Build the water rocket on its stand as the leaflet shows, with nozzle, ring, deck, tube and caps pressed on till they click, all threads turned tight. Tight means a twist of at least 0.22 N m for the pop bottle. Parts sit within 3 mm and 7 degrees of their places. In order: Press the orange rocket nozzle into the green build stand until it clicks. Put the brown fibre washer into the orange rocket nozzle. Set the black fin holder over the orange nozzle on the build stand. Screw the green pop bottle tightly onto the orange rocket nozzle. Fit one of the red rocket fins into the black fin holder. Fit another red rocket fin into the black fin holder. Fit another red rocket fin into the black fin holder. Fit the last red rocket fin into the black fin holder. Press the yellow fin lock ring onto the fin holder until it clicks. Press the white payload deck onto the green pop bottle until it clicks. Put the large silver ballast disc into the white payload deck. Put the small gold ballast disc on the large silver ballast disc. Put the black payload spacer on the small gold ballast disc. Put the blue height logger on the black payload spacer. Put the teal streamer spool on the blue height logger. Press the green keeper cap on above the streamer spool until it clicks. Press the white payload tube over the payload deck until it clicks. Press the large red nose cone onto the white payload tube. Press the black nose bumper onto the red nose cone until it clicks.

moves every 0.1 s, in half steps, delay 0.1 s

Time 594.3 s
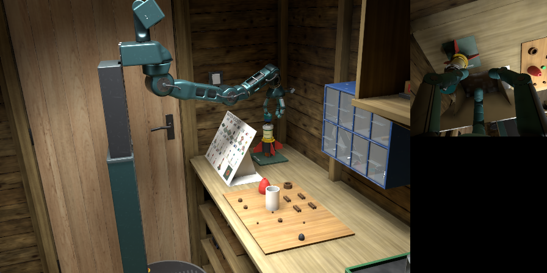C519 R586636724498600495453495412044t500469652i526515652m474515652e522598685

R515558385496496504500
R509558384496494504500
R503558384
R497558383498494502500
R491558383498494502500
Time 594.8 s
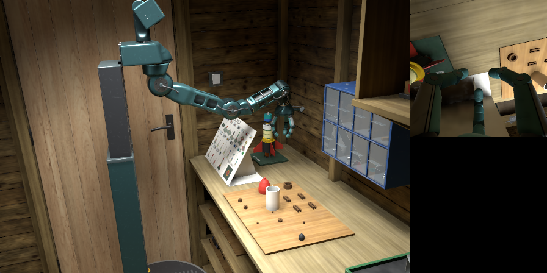C519 R590652692496599491457490410046t500469652i527515652m473516653e522610667

R485556384500494502500
R477556386502494502500
R471558387502494502500
R463558389502494500500
R457556390504494500500
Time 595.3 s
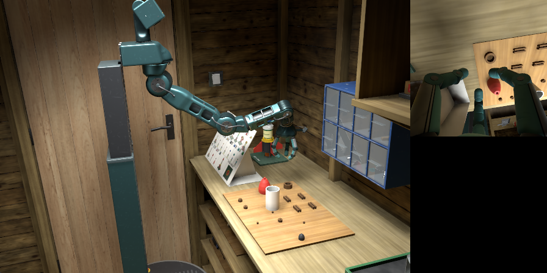C519 R585668660495599491463490408046t500469652i527515652m473516653e517622650

R448556396506494498500
R444556399506494498500
R439552409506494496500
R440546421506494496500
R450536444504496496500
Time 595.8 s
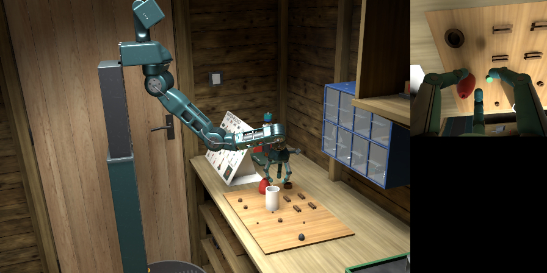C519 R570684632498600497468496405046t500469652i527515652m473516653e503634635

R467522465502496496500
R483510483
hold
hold
hold
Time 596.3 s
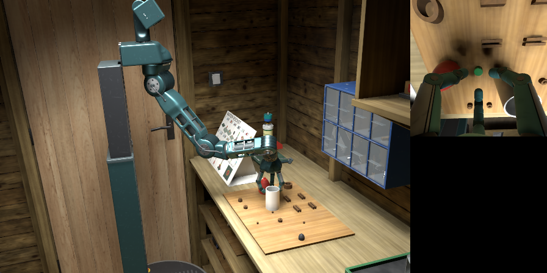C519 R563689623500600499471500404046t500469652i527515652m473516653e496639631

R498522502t500505500i496498500m505497500
R498542502
R498542502t500505500i496498500
R500532500t500505500i496498500m505497500
R500518500t500505500i496498500m505497500
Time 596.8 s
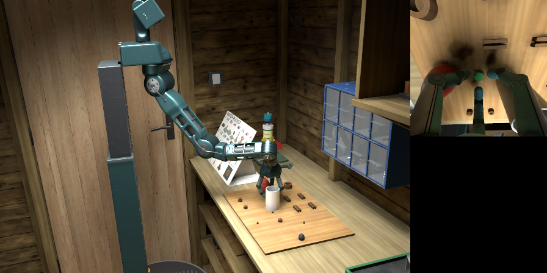C519 R562696623500600499471499404036t500474652i523514652m477513653e496639631

Rt500505500i496498500m505497500
R500500500502500500500t500505500i496498500m505497500
Rt500505500i496498500m505497500
Rt500505500i496498500m505497500
Rt500505500i496498500m505497500
